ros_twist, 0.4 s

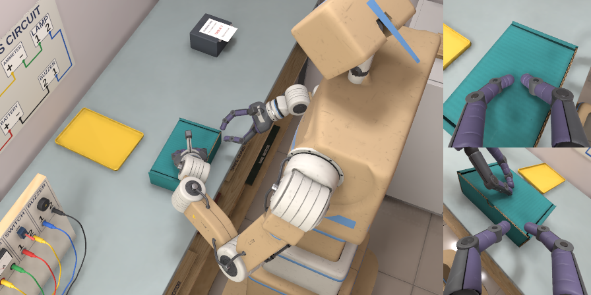R 345 -65 106, 72 46 -51, 65 -71 28, 20, tips 0 -18 146, 0 18 147. L 426 31 79, 44 -60 -67, -81 -59 0, 9, tips 0 13 146, 0 -12 147. Base. Camera -65 800 1383, 25 -52 -82, -90 -44 0

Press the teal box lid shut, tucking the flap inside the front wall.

right_twist: {linear: {x: 0.024, y: -0.126, z: 0.035}, angular: {x: -0.42, y: -0.35, z: 0.12}}
right_gripper: {position: 0.020}
right_thumb: {thumb_x: 0.000, thumb_y: 0.000, thumb_z: 0.000}
right_index: {index_x: 0.000, index_y: 0.000, index_z: 0.000}
left_twist: {linear: {x: 0.037, y: 0.038, z: 0.029}, angular: {x: 0.02, y: -0.02, z: -0.14}}
left_gripper: {position: 0.010}
left_thumb: {thumb_x: 0.000, thumb_y: -0.003, thumb_z: 0.000}
left_index: {index_x: 0.000, index_y: -0.003, index_z: 0.000}
cmd_vel: {linear: {x: 0.000, y: 0.000}, angular: {z: 0.000}}
